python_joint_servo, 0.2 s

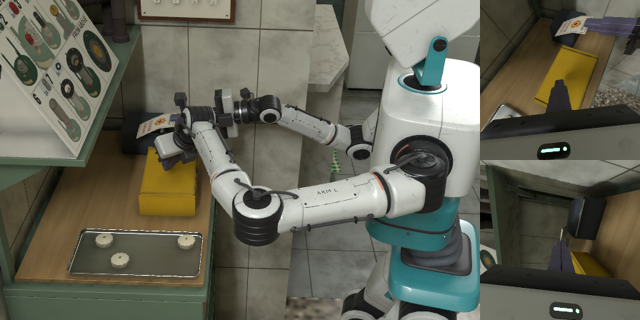R joints 24 15 -21 102 6 -39 106, 681 -131 137, 95 26 -16, -15 -4 -99, 0. L joints 84 34 -80 89 76 -59 15, 625 62 125, 46 -41 -79, -66 -75 0, 0. Torso joints 358. Base. Camera 133 1212 964, 22 -81 -55, -96 -28 3
right.servo_j([0.412, 0.266, -0.374, 1.789, 0.113, -0.674, 1.855])
right.gripper.move(0.000)
left.servo_j([1.468, 0.597, -1.404, 1.559, 1.323, -1.031, 0.263])
left.gripper.move(0.000)
torso.move(0.358)
base.move(0.000, 0.000, 0.000)

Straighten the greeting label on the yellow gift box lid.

right.servo_j([0.343, 0.147, -0.397, 1.861, -0.033, -0.729, 1.861])
left.servo_j([1.479, 0.543, -1.396, 1.475, 1.335, -1.038, 0.237])
